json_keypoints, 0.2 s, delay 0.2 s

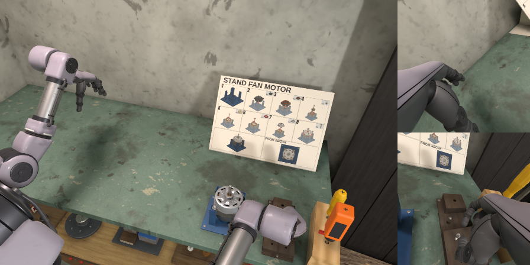R 520 -549 47, 10 19 -98, 88 -47 0, 8, tips 15 30 108, 22 63 110, 5 44 74, -11 40 66, -27 37 59. L 597 177 235, 0 0 -100, -100 0 0, 96, tips 15 12 123, 26 -105 124, 5 -106 125, -16 -106 122, -40 -102 103. Base. Camera -10 -533 810, 69 32 -64, 44 -90 2
{"right": {"points": [507.8, -571.5, 164.0, 507.1, -542.5, 46.7, 532.2, -555.8, 46.7], "thumb": [15.3, 29.9, 108.5], "index": [22.3, 62.9, 110.1], "middle": [5.0, 43.7, 74.3], "ring": [-11.3, 40.4, 66.3], "little": [-27.0, 37.4, 59.5]}, "left": {"points": [597.1, 177.0, 355.5, 539.0, 177.0, 235.5, 655.0, 177.0, 235.5], "thumb": [15.0, 12.0, 123.1], "index": [25.9, -105.4, 124.4], "middle": [5.0, -106.2, 125.3], "ring": [-16.1, -106.4, 121.7], "little": [-39.7, -102.0, 103.2]}, "base": [0.0, 0.0, 0.000]}

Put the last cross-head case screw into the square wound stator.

{"right": {"points": [508.3, -569.5, 151.9, 509.9, -542.8, 34.4, 529.9, -553.4, 34.4], "thumb": [15.3, 34.9, 108.5], "index": [21.3, 56.9, 110.1], "middle": [5.0, 43.8, 74.1], "ring": [-11.4, 40.4, 66.4], "little": [-27.2, 37.4, 59.3]}, "left": {"points": [597.0, 177.1, 355.5, 539.0, 177.1, 235.5, 655.0, 177.1, 235.5]}, "base": [0.2, 0.1, 0.000]}
